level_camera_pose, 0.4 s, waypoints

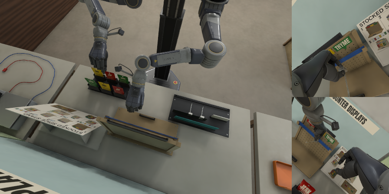R -216 577 441, -3 91 -42, -6 -42 -91, 5, tips 15 32 125, 16 61 125, 6 44 75, -10 40 66, -21 39 60. L -69 637 248, -7 98 -17, 22 18 96, 0, tips 15 -35 124, 16 -56 125, 7 -45 63, -10 -43 56, -22 -42 51. Base. Camera 874, 0 90 44, 100 0 0
R446644360497591458494458409005t500500500i500500500m500500500r500500500l500500500 L483659312493598483522518596000t500500500i500500500m500500500r500500500l500500500 B500500500

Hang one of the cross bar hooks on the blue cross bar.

Ri499500500 L470658302492598483522519596000t502481493i503518493
